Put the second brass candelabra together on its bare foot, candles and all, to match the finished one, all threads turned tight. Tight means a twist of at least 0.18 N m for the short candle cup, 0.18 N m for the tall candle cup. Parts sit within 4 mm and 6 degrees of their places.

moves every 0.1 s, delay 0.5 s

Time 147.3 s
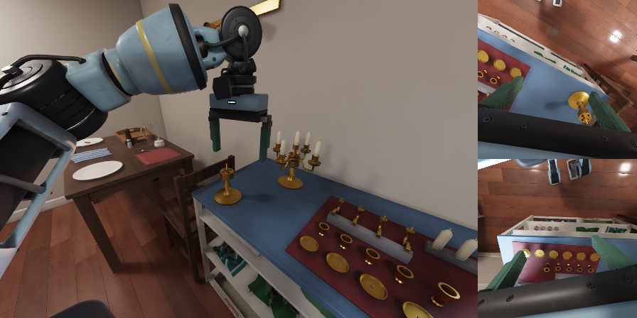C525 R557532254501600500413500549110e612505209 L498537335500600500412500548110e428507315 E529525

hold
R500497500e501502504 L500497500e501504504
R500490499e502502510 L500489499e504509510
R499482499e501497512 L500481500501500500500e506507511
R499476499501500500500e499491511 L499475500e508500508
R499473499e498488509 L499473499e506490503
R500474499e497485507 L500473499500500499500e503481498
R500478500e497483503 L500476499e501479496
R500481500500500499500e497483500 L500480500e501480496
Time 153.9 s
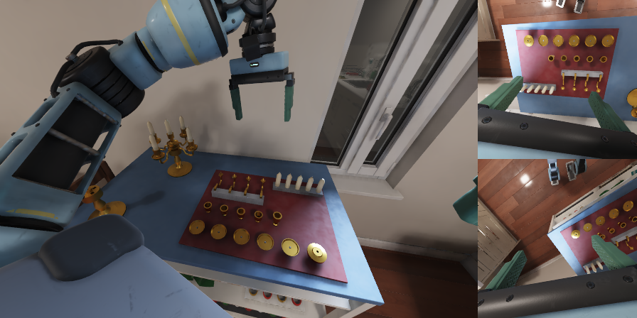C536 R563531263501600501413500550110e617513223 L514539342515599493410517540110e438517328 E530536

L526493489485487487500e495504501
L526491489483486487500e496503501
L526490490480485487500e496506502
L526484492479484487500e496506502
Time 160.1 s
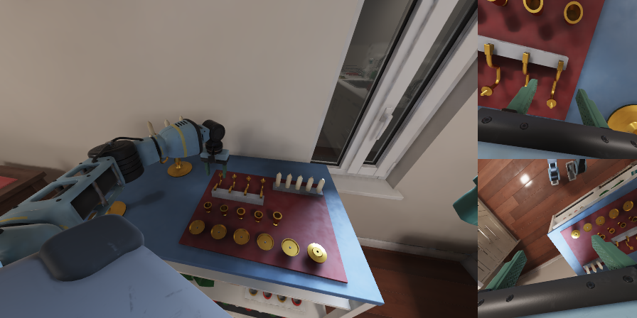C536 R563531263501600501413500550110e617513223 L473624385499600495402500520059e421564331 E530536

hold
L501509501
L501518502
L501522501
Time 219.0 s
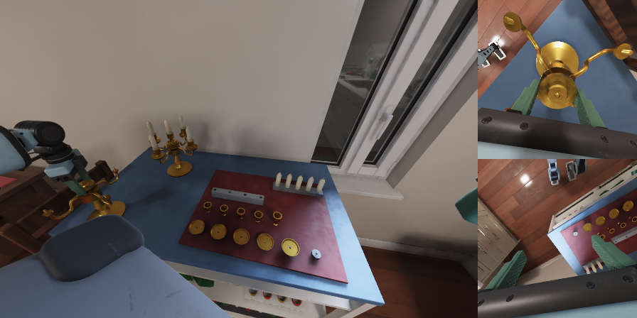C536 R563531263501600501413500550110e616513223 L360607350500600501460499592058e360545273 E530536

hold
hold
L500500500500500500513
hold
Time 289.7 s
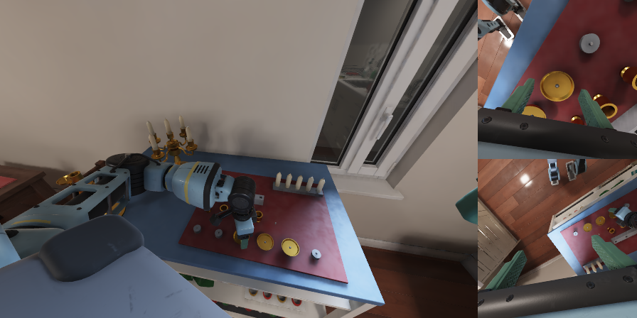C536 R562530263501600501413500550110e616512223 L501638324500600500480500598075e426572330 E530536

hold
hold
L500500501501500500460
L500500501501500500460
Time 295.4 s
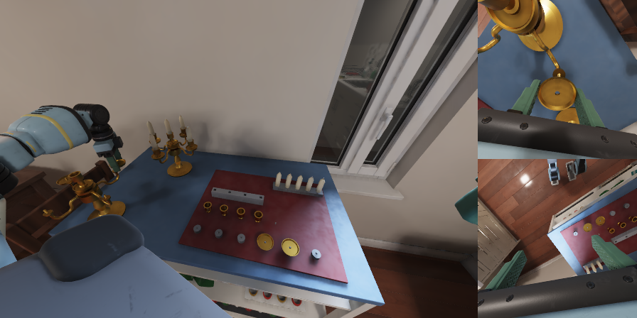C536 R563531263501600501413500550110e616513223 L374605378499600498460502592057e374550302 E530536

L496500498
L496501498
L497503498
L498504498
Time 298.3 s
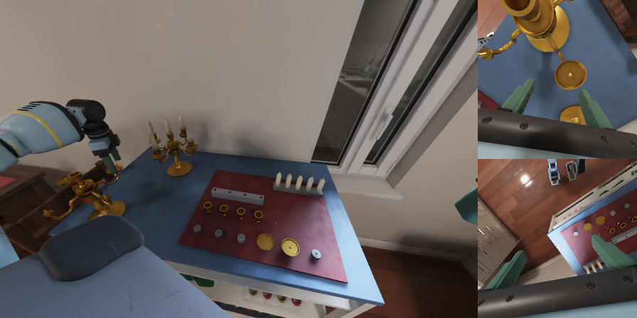C536 R563531263501600501413500550110e616513223 L379599372499600498460501591074e370547297 E530536

L547513482
L547513482500499499500
L548512482
L547512482
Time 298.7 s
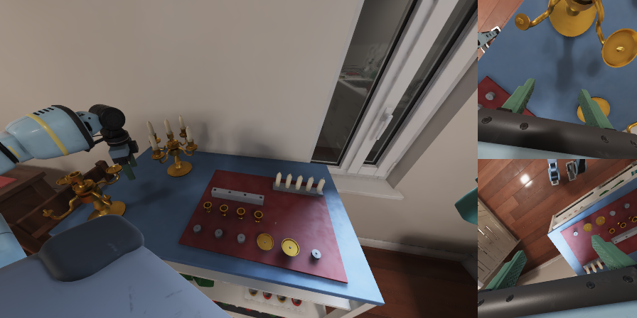C536 R563531263501600501413500550110e616513223 L400602365499600499459501591074e369547295 E530536

L547513482
L547513483500500500500e518510521
L547512483
L547511483
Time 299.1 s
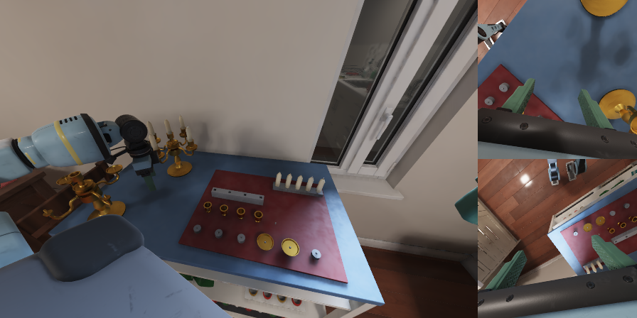C536 R563531263501600501413500550110e616513223 L421608357499600499458501591074e371549299 E530536

L546513481
L546512482500499499500
L547512483
L547513483501500500500
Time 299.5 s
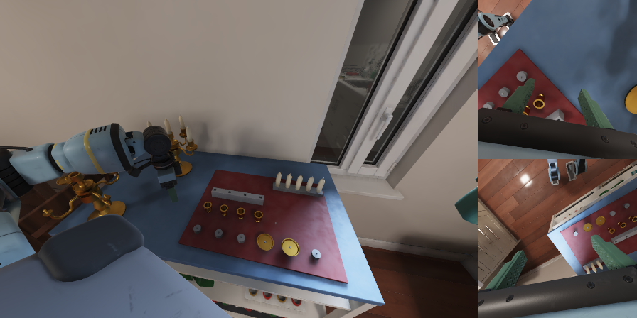C536 R562531263501600501413500550110e616513223 L442614349499600499458501591074e378554307 E530536

L547513482501500500500
L547512482
L547512483e543513515
L547512483
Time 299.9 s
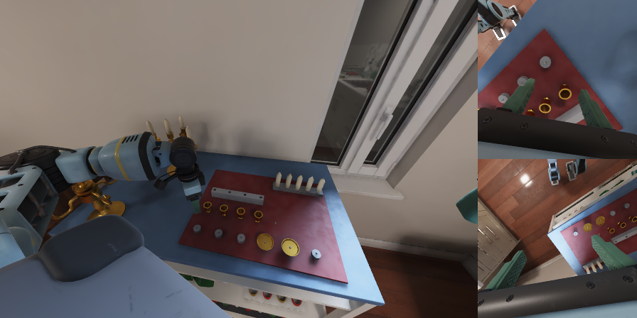C536 R562530263501600501413500550110e616512223 L462619341500600499457501590074e390560317 E530536

L547512483
L547513482
L547512482501499499500
L544513483
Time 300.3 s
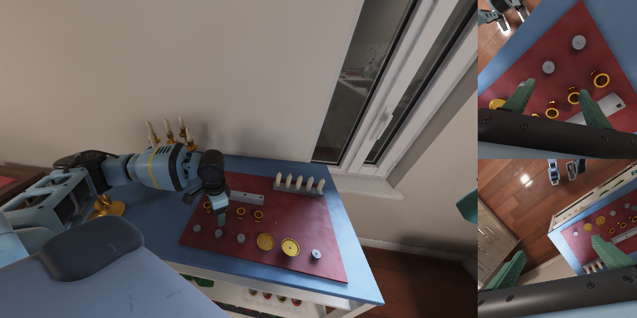C536 R562530263501600501413500550110e616512223 L483624334500600500457500590074e407568325 E530536

L539515485
L528515489e528507497
L516514494
L506508498
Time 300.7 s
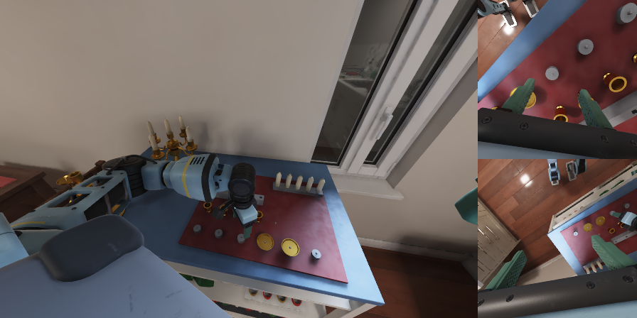C536 R563531263501600501413500550110e616513223 L504630326499600499457500590074e427574329 E530536

L501503499
hold
hold
L501506500
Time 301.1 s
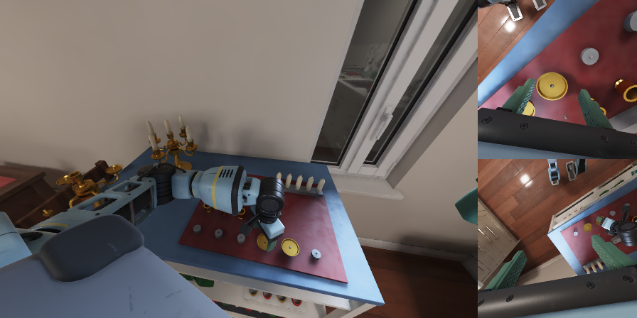C536 R562531263501600501413500550110e616513223 L520636320500600500456500590074e444579329 E530536

L501513500
L500514500
L499512500
L500507500
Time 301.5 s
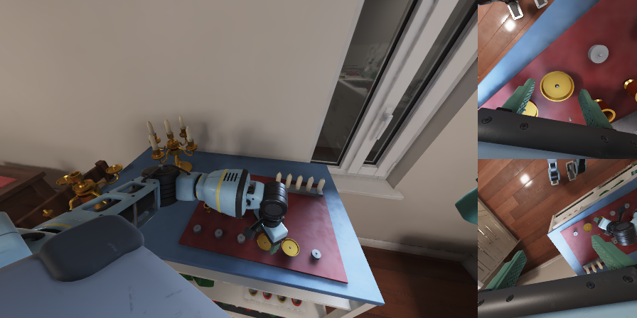C536 R562531263501600501413500550110e616513223 L522638319500600500456500590074e446580328 E530536

hold
hold
L500500500500500499460
L500500500500500499460
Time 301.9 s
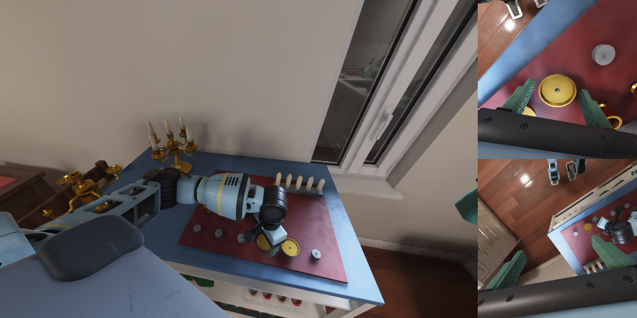C536 R563531263501600501413500550110e616513223 L522643319500600500456500590074e446582327 E530536

L499500500500500500460
L500500500500500500490
L500500500500500500490
L500500500500500500490
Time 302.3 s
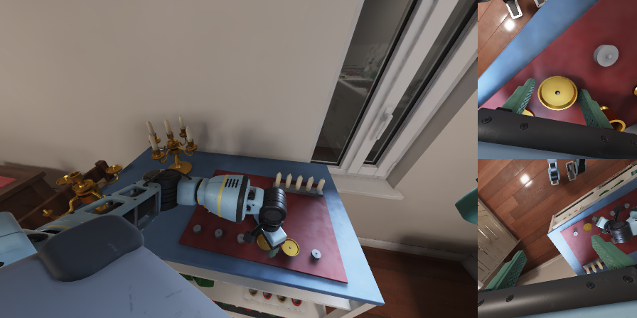C536 R563531263501600501413500550110e616513223 L522644319500600500456500590073e446583327 E530536

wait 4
L500488500
L497477500
L488473502
L476476503
L464478504
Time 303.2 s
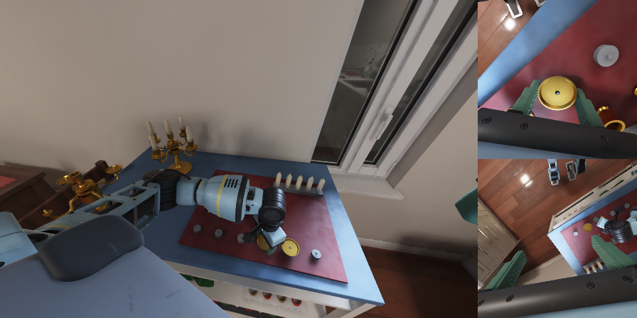C536 R563531263501600501413500550110e616513223 L522644319501600500456500590057e445583327 E530536

L456480505
L452481506500501501500e453482500
L451481506
L452481506
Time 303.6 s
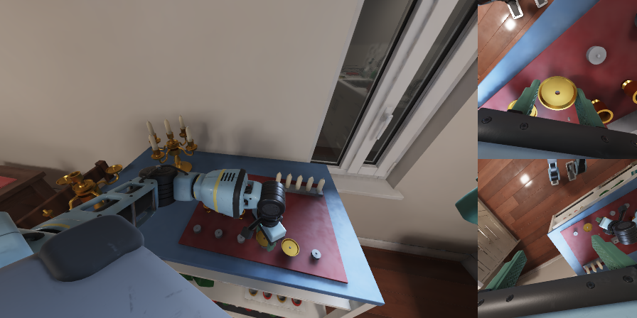C536 R562531263501600501413500550110e616513223 L520637319501600500456500590057e443580328 E530536

L451481506500500500500
L451481505
L452482505
L452482506500501501500
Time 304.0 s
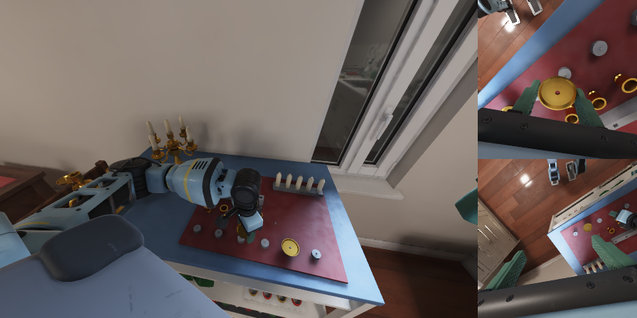C536 R563531263501600501413500550110e616513223 L502628321501600501457500590057e425574329 E530536

L452482506
L452482505
L451483505500500500500
L450485504
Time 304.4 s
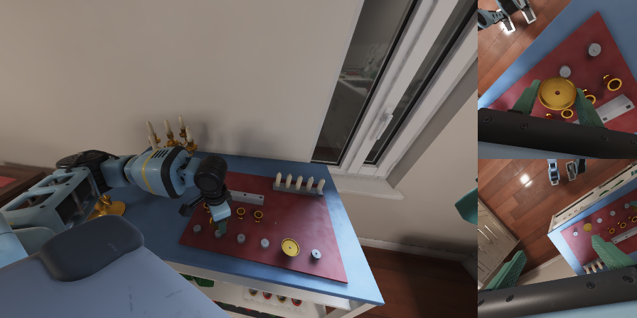C536 R563531263501600501413500550110e616513223 L481619324501600501457500590057e403566324 E530536

L450486503
L450488503
L449490502e475480454
L449491501501501500500e478484452
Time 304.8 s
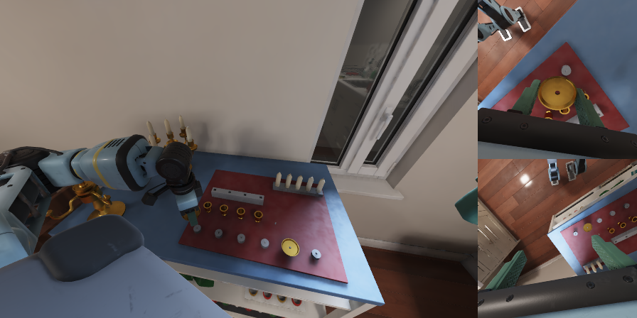C536 R563531263501600501413500550110e616513223 L459611326501600501458499591057e383556312 E530536

L449492500e483484453
L448494500e487484455
L448495500
L449493500
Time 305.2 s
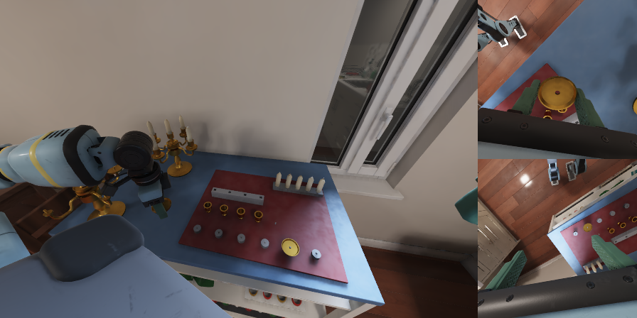C536 R563531263501600501413500550110e616513223 L437605328501600501458499591057e368545293 E530536

L449494500
L449494500e497495472
L448494500500501500500e498498475
L448494500e499498479
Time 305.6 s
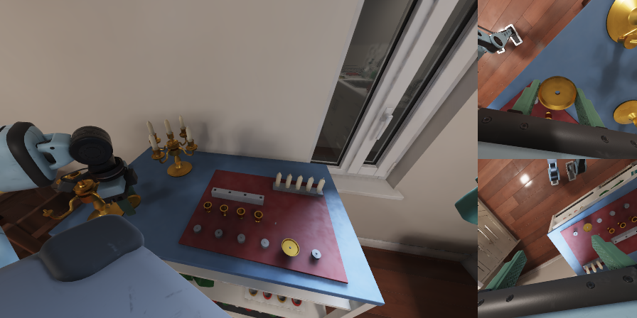C536 R563531263501600501413500550110e616513223 L414602328502600502459498591057e360538272 E530536

L449495500e500499484
L450495501501500501500e500500488
L453498500
L462505500
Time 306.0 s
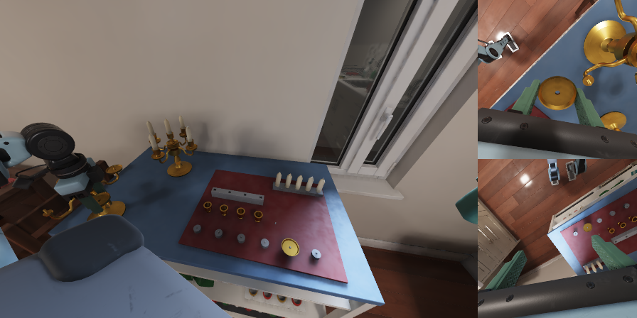C536 R563531263501600501413500550110e616513223 L392599328501600503459498591057e358534257 E530536

L473513500
L485518500
L495518500
L499510500
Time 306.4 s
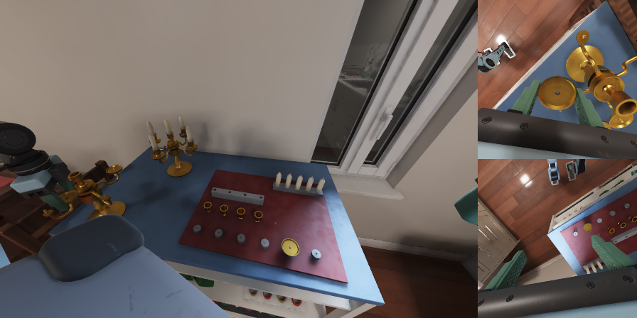C536 R563531263501600501413500550110e616513223 L369597328502600503460498591057e358534250 E530536

L500503500
L500500500
hold
hold
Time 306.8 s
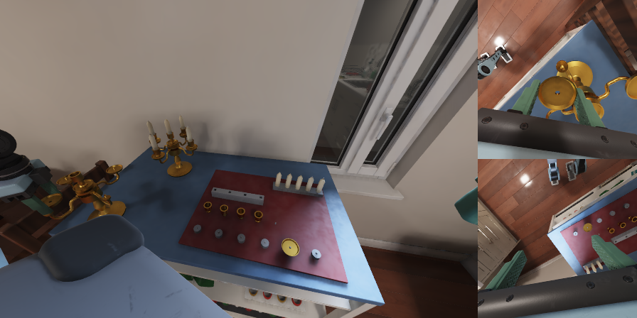C536 R563531263501600501413500550110e617513223 L356602327501600503459497591057e358535249 E530536

L498500499
L496500498
L495500498501500499500
L495500498
L495500498
L496499498
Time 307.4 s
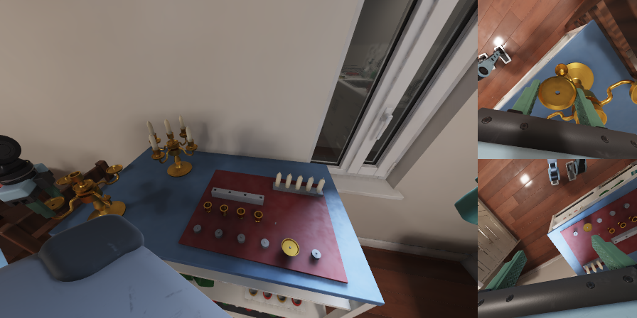C536 R563531263501600501413500550110e616513223 L356605328501600503459497591057e358535250 E530536

L496499498
L495500498
L495500498
L495500498
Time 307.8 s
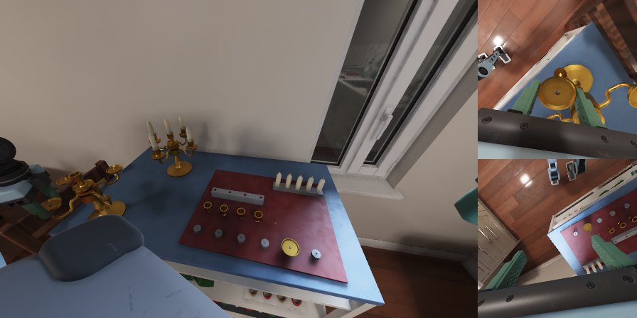C536 R563531263501600501413500550110e616513223 L354605327502600504459497591057e358535249 E530536

L496501498
L496502499
L497503500
L499504500
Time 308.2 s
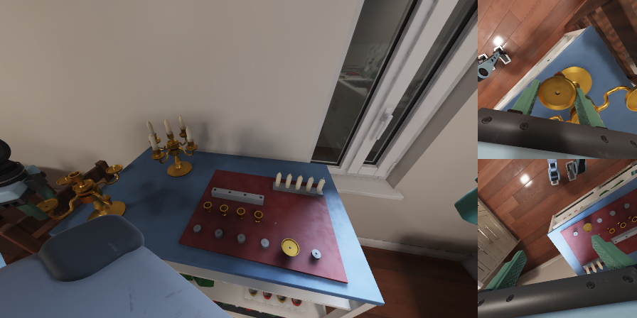C536 R563531263501600501413500550110e616513223 L352605326502600504459497591057e358535248 E530536

L500505500
L501505500
L501505500
L500505500
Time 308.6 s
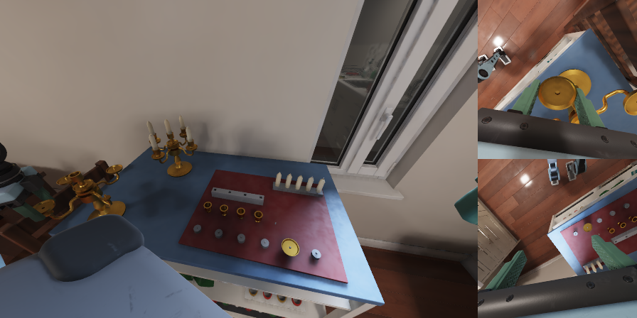C536 R563531263501600501413500550110e616513223 L350605325502600504459497591057e358535247 E530536

L500505500e499506501
L500505501e499506500
L500503501e500502501
L500501500
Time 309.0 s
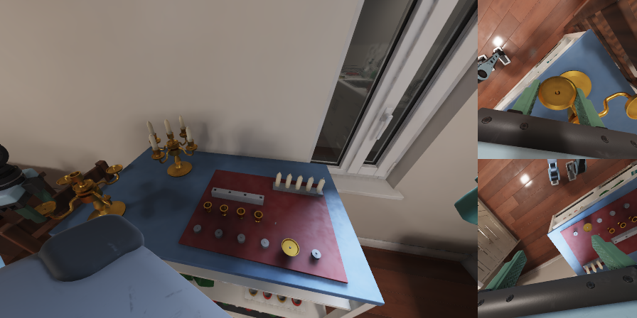C536 R563531263501600501413500550110e616513223 L350607325502600504459497591057e358536248 E530536

hold
hold
L500500500500500499512
hold
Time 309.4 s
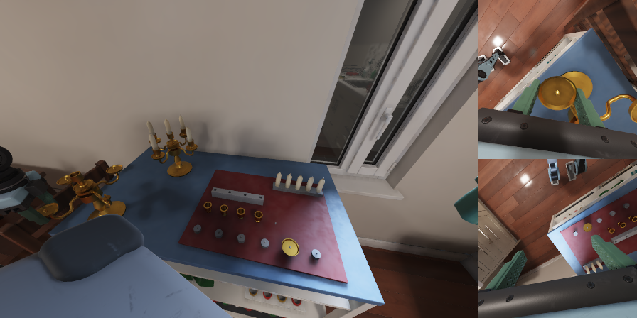C536 R563531263501600501413500550110e617513223 L350610325502600504459497591057e357538248 E530536

hold
hold
L500498500
L500489500
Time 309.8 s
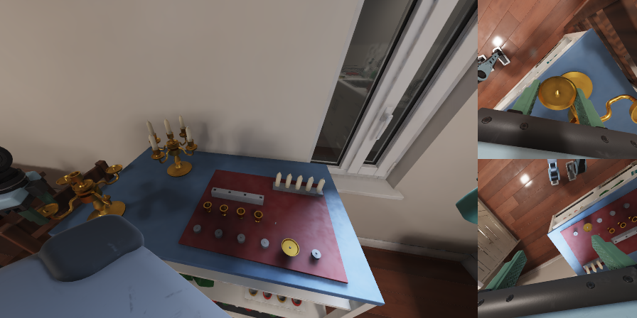C536 R563530263501600501413500550110e616513223 L350610325502600504459497591057e357537248 E530536

L501478500
L506473500
L513473500500501501505
L527482500
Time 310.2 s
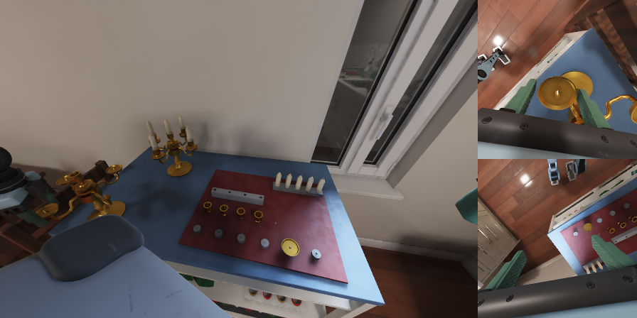C536 R562530263501600501413500550110e616513223 L350610325502600504459497591069e357538248 E530536

L541492501500502500500
L548499502499502500500e500499507
L551503502499502500500e499502510
L552505502e499502513
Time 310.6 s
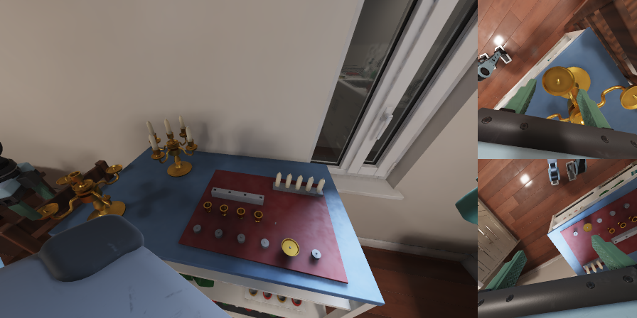C536 R562530263501600501413500550110e616513223 L351600325502600505460497591069e358535247 E530536

L552505501500502500500e500502517
L552505501e500503522
L552504502500502499500e501504526
L551504502499502500500e502505531
